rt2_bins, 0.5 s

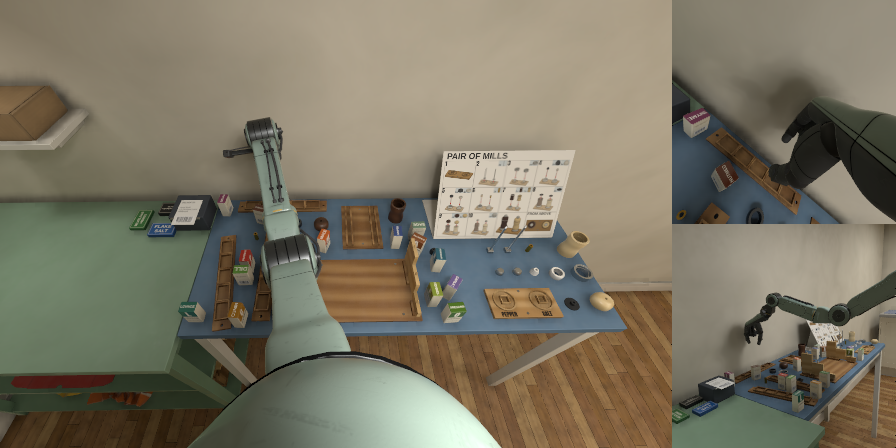R 835 288 197, 2 2 -100, 97 25 3, 27, tips 19 24 149, 19 89 150, 8 53 89, -13 49 80. Base. Head 5 50. Camera 107 6 835, 64 5 -77, 8 -100 0

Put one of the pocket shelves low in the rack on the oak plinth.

0 149 116 107 127 128 101 196 128 128 128 128 128 128 128 128 128 128 128 128 128 128 128 128 128
